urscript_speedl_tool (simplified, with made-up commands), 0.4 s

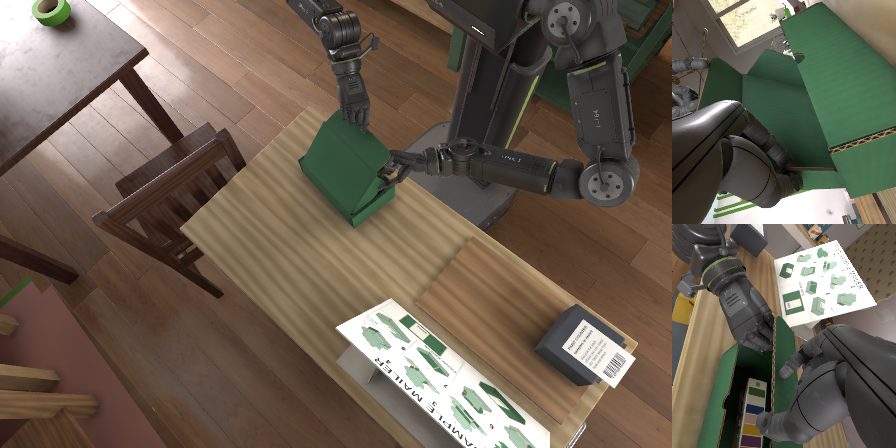R -42 889 626, -6 99 -13, 29 -11 -95, 25, tips 13 14 104, 13 65 105, 6 37 62, -9 34 55, -18 33 50. L -6 967 504, -74 26 -62, 67 22 -71, 0, tips 12 -28 104, 15 -37 103, 5 -38 52, -9 -36 47, -18 -35 43. Base. Camera 1071, -10 92 38, 99 11 0

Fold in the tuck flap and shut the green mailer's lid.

right: speedl(in_tool([0.000, -0.002, -0.001, -0.02, 0.00, 0.00]), a=5)
right: rq_move(178)
right: set_thumb([0.000, 0.000, 0.000])
right: set_index([0.000, 0.000, 0.000])
right: set_middle([0.000, 0.000, 0.000])
right: set_ring([0.000, 0.000, 0.000])
right: set_little([0.000, 0.000, 0.000])
left: speedl(in_tool([0.000, 0.000, -0.002, 0.00, 0.00, 0.00]), a=5)
left: rq_move(255)
left: set_thumb([-0.003, 0.017, 0.007])
left: set_index([-0.004, -0.016, 0.010])
left: set_middle([0.000, 0.000, 0.000])
left: set_ring([0.000, 0.000, 0.000])
left: set_little([0.000, 0.000, 0.000])
set_base([0.000, 0.000, 0.000])
